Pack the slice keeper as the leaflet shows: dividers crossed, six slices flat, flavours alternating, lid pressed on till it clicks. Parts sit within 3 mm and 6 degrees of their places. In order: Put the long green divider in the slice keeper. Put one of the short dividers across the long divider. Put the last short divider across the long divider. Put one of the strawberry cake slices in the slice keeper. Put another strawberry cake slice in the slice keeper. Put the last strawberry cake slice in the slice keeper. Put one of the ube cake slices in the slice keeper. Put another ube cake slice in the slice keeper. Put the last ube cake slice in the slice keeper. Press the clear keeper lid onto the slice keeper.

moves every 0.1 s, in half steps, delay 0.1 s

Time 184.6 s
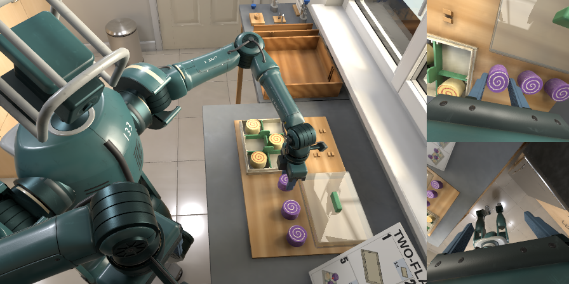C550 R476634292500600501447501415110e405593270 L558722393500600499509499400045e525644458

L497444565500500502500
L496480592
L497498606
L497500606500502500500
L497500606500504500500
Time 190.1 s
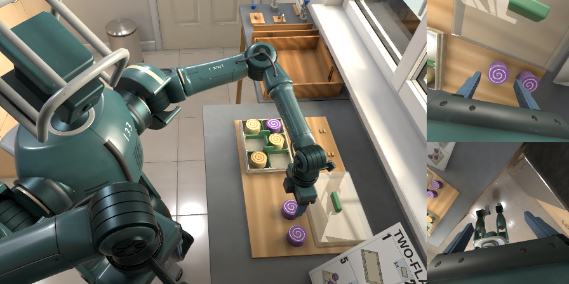C550 R476634292500600501447501415110e405594270 L558719372499600499516499401072e532640439

L500544498
L500528500
L500512500
hold
L500500500
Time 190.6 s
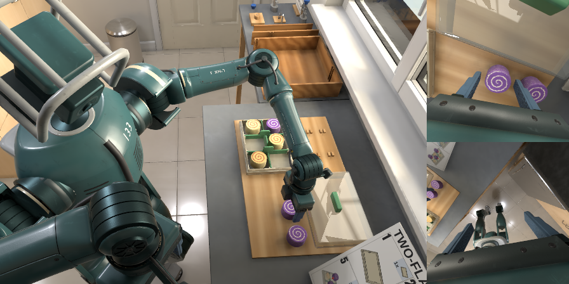C550 R476634292500600501447501415110e405594270 L558727372499600499517499401072e533644437

L500500500500500500472
hold
hold
hold
hold
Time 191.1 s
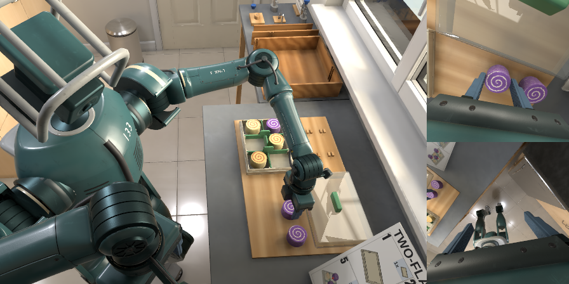C550 R476634292500600501447501415110e405594270 L558727372499600499517499401051e533644437

hold
hold
hold
L500476500
L500450502
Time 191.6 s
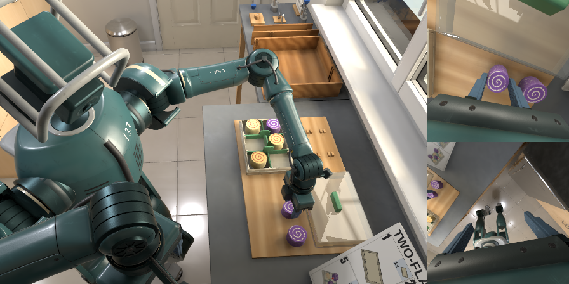C550 R476634292500600501447501415110e405594270 L558727372499600499517500401045e533644437

L496428509
L491422523e486466534
L484444551e478478559
L476476580500502500500e470496578
L472494594500504500500
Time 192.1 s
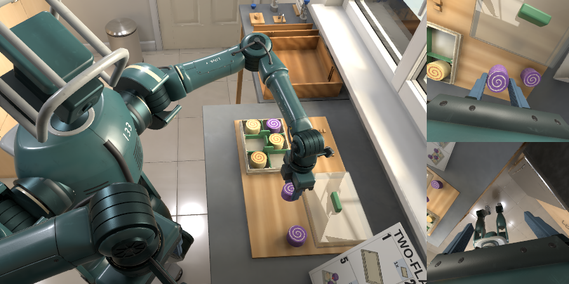C550 R476634292500600501447501415110e405593270 L556710380500600499517499401045e529637447

L472500594500506500500
L471502592500506502500
L469502592500504502500
L471500592500504502500
L471500592502506500500
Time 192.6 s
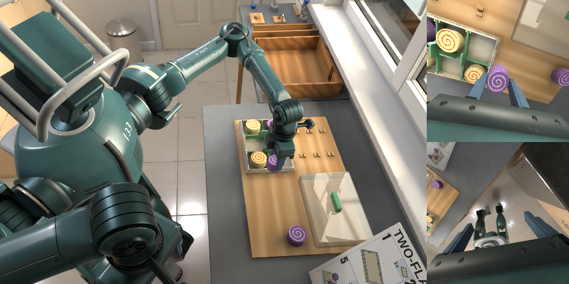C550 R476634292500600501447501415110e405594270 L548710406500600499512499401045e515643471

L471500592502506500500
L471502592500506502500
L473508591500506502500
L476516584e421548538
L481530558500504500500e442538523
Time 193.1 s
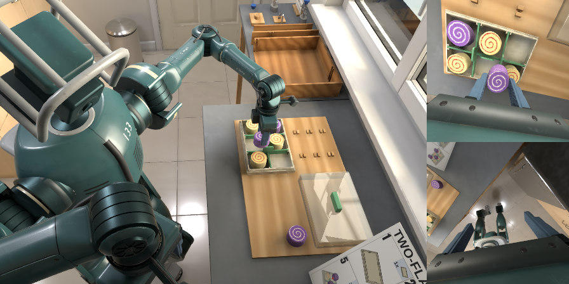C550 R476634292500600501447501415110e405594270 L541710429500600499507499400045e493656489

L491542529
L497532513
L499516504
hold
hold
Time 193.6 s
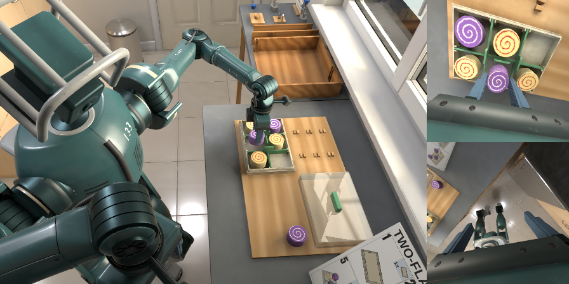C550 R476634292500600501447501415110e405593270 L538718438500600499505499400045e484661492

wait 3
L500522498502500500500
L500542498
L500538500502500501500
L500522500500500500517e508486498
L500510500e504488499
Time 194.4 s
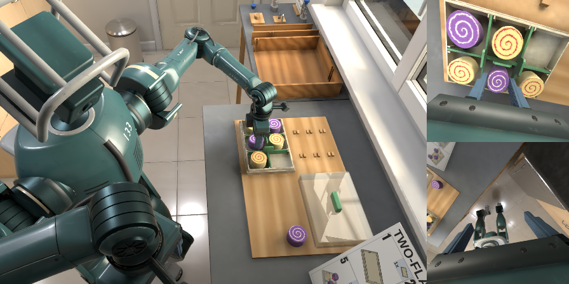C550 R476634292500600501447501415110e405593270 L538724438500600500505500400045e486659491

L498504500500500500500e500498500
L500500500
hold
hold
L501472496
